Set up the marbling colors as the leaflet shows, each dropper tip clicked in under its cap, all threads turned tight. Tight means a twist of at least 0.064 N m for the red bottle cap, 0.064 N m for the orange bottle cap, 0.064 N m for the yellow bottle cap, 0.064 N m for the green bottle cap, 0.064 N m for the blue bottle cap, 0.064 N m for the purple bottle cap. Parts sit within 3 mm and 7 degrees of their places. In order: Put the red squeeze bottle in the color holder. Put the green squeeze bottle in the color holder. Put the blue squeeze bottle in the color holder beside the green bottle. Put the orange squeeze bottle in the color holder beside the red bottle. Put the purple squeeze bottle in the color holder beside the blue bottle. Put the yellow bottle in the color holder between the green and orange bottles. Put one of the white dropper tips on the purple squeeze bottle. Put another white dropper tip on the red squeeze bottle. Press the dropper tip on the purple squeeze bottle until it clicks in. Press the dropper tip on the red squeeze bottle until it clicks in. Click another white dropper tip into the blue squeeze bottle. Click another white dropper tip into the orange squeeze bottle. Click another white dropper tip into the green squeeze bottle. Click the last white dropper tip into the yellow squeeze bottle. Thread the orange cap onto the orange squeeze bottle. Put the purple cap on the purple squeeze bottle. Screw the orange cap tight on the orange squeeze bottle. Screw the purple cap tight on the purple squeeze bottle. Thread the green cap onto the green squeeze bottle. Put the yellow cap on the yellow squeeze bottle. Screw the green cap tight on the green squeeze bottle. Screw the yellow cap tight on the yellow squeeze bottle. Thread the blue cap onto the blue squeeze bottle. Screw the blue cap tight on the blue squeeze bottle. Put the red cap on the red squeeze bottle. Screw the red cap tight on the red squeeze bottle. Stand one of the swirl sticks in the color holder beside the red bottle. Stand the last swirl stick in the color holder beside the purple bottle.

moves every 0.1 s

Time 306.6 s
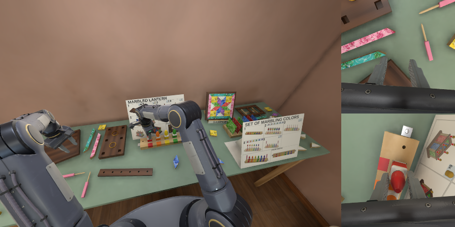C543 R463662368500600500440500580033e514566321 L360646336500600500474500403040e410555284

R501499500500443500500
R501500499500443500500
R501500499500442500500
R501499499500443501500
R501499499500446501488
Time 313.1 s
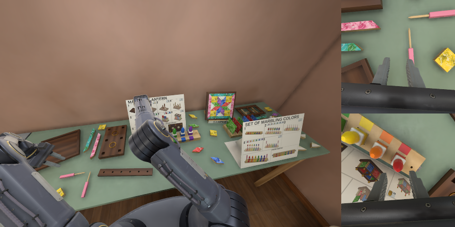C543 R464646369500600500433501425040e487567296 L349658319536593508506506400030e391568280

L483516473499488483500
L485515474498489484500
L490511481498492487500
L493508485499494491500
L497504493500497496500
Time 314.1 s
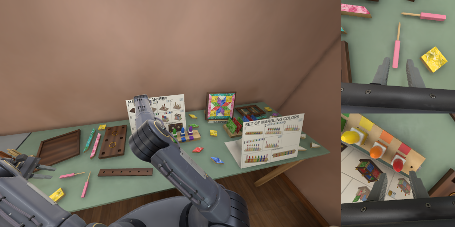C543 R463646369501600500433500425040e487567296 L342664309556582513523500403030e377586275

L505505501500501500500
L511515504500502500500
L516524506500502500500
L519528506
L519526504500501500500e504505511
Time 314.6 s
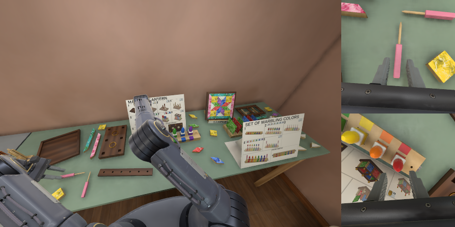C543 R463646369501600500433500425040e487568296 L348675311556582512520500402030e378587278

L517522503
L512515501
L506506500
hold
hold
L502499499500500500479
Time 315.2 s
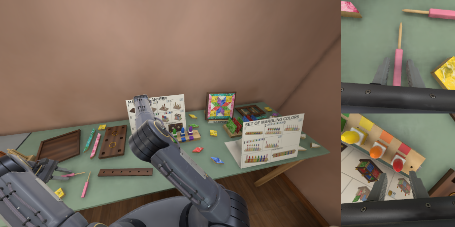C543 R463646369501600500433500425040e487568296 L352681312556582511520500402030e379588280

hold
hold
hold
hold
hold
L501499499500500501495
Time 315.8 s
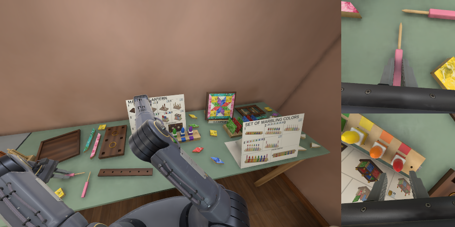C543 R463646369501600500433500425040e487568296 L352681312556582511520500402013e379588280

hold
L501499500500500500500
hold
hold
R512499496 L502487499499499500500
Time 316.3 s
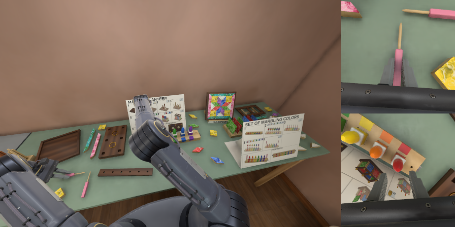C543 R464646369501600500434500425040e487568296 L352680312556582511520500402013e379588280

R524499493 L503475499498497499500
R534499491 L506471500495492498500
R537499491 L510475501490486496500
R532499492e508489494 L513477503486480494500
R524499494e505493495 L515477504483476493500
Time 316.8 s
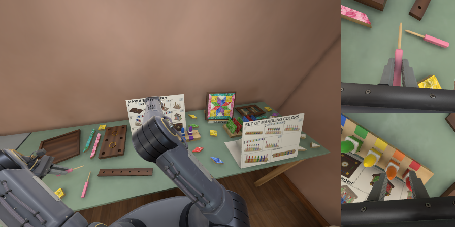C543 R478646365500600500434500425040e492560292 L355668313558580512538485409013e383580280

R513500496500500500500 L518477505482475493500
L520476506481475492500
L524476508480474492500
R501499499 L528478511480475492500
L533477515479475492500e521483510
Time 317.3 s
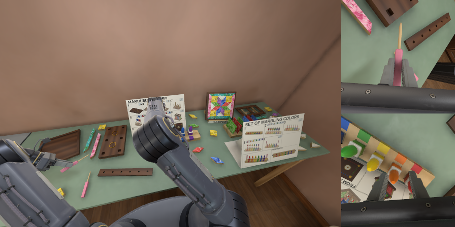C543 R481646364500600500434500425040e492559292 L368655318564576513571449451013e390570282

L535479516479476492500e522484510
L538479519479476492500e523484508
L541479521479476491500e523484507
L544479522479476491500e524485507
L547479524478476491500
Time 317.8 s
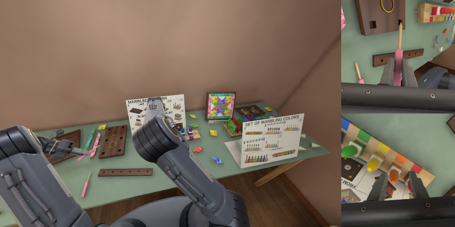C543 R481646364500600500434500425040e492559292 L386646328569572513572431502013e403561286

L548481525477477492500
L548482526477477492500
L548485526477477492500
L548487526477477491500e525494510
L546492525477478491500
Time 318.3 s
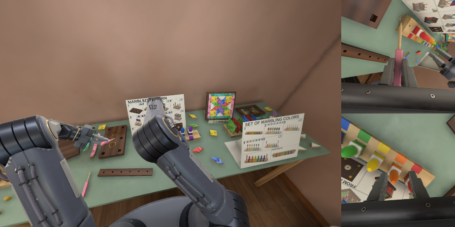C543 R481646364500600500434500425040e492559292 L411638342573567514549434557013e416555289

L548496526476478491500
L546501526476479491500
L545504526475479491500
L544509525475479491500e522510519
L543514524476480492500e522513520
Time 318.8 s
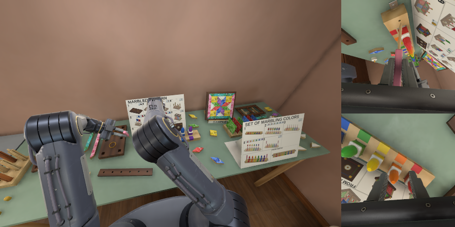C543 R481646364500600500434500425040e492559291 L437640357578561514507469595013e428557296

L540518523477481492500e519516521
L534520521479483493500
L527518516483486494500
L519512510489491496500
L510505505494495498500
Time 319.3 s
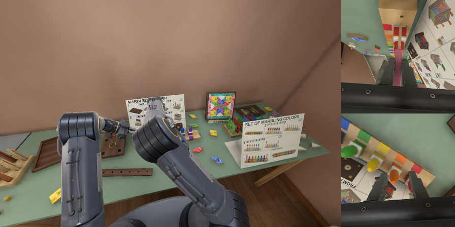C543 R481646364500600500434500425040e492559291 L451649366581557515482500598013e435564305

hold
hold
hold
L501501499
L501502499
L501504499
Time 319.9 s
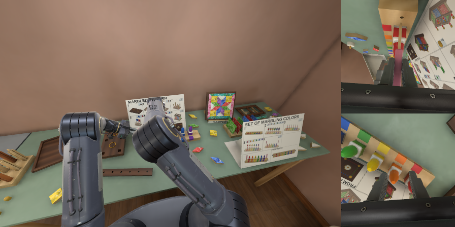C543 R481646364500600500434500425040e492559291 L451650366581557516481500598013e435565305

L500504499
L500504499
L501504499
L502505499
L501505499
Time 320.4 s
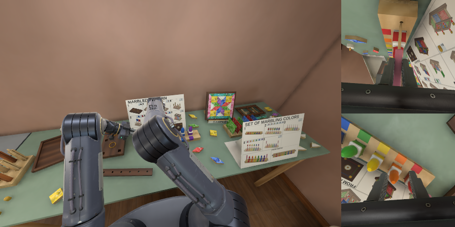C543 R481646364500600500434500425040e492559291 L451653366581557516481500598013e435567306

L501505499
L500504499
L500504499
L500504499501500500500
L500505498
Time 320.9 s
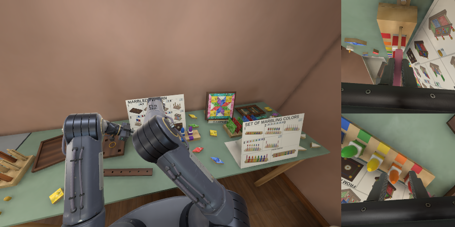C543 R481646364500600500434500425040e492559291 L451655366581557516481499598013e434568307

L500505498
L501505498
L501505497
L500505497
L500505497
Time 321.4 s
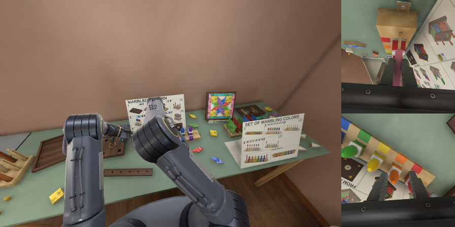C543 R481646364500600500434500425040e492559291 L451658365581556517481498598013e433569308

L500505498
L501506498
L500505498
L501499499500500500500
L501499498
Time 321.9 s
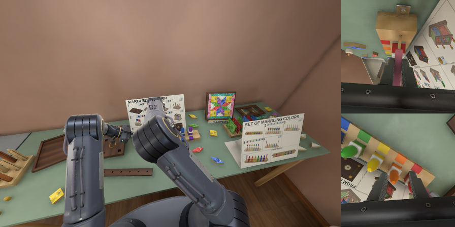C543 R481646364500600500434500425040e492559291 L451659366581556517481498598013e433571309

hold
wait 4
L500499498
L500499498499501501517
hold
hold
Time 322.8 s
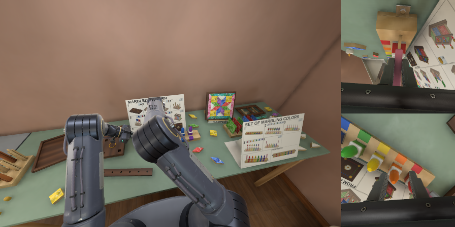C543 R481646364500600500434500425040e492559291 L451659365581557516481498598014e433570309

L500499498499500500500
hold
hold
hold
hold
L491493497
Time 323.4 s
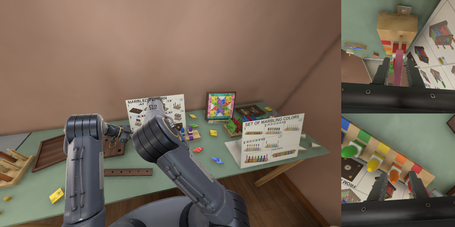C543 R481646364500600500434500425040e492559291 L451659365581557516481499598030e433570309

L481486495
L474482492503501502500
L474484488506502505500
L472487483510504509500
L470491478513506512500e496482484
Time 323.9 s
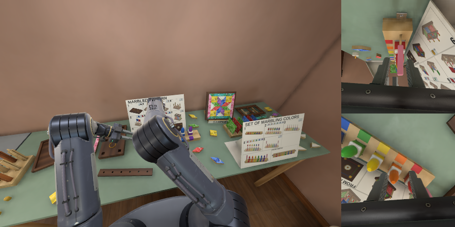C543 R481646364500600500434500425040e492559291 L438652360577561519485490598030e428564303

L465492472515508514500e496480480
L459491466515508515500e492478476
L458491465514508515500e490479475
L462494468513508514500
L473497477510507511500
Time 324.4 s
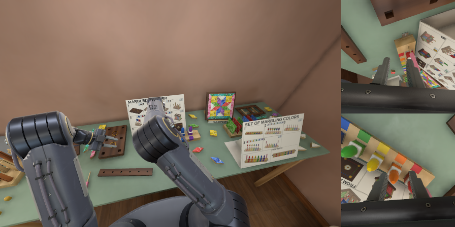C543 R481646364500600500434500425040e492559292 L418649345563573526504463593030e424553291

L481498483506505508500
L491499491503503505500
hold
hold
hold
hold
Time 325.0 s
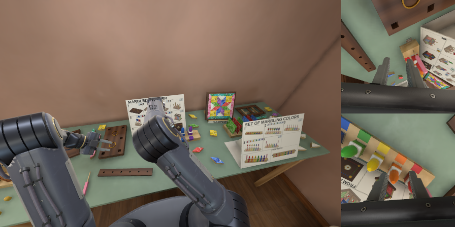C543 R481646364500600500434500425040e492559292 L412648341559576528512458590030e423551287

B500499500
B500493500
B501482499
B501469499
B501457498
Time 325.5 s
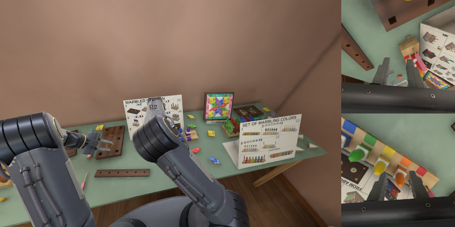C543 R482646364501600500434501425040e496559293 L413649341559576528512458590030e427551288

B501447498
B502440498
B502437498
B502435498
B501437498
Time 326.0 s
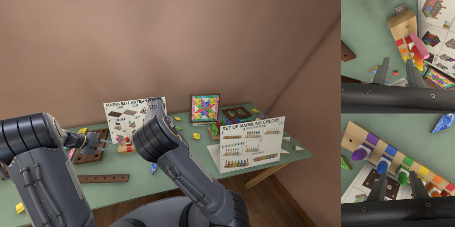C543 R481646364500600500433500425040e492559291 L412648341559576528512458590030e423551287

B501441498
B501450498
B501461498
B501472499
B500487500
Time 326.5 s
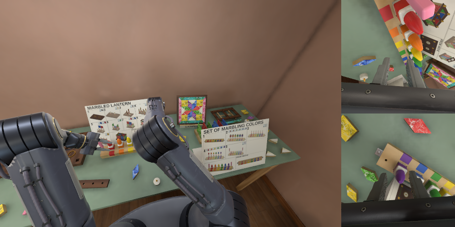C543 R481646364500600500434500425040e491559291 L412648341558576528512458590030e422551287

hold
hold
hold
hold
L491501491503502504500
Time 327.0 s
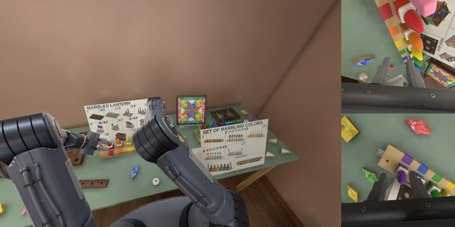C543 R481646364500600500434500425040e492559292 L412648341559576528512458590030e423551287

L478504480507505509500
L464507469510508513500
L456510463512510516500
L451511458513511519500e483496481
L450510457512512520500
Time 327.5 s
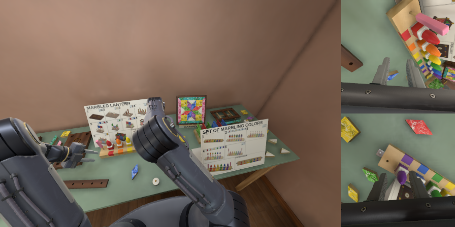C543 R481646364500600500434500425040e492559292 L393653325544583535536448578030e416548279

L449510457511513521500
L448510457511513521500
L449510457510513521500
L448510456510513522500e479506485
L448510456509513523500
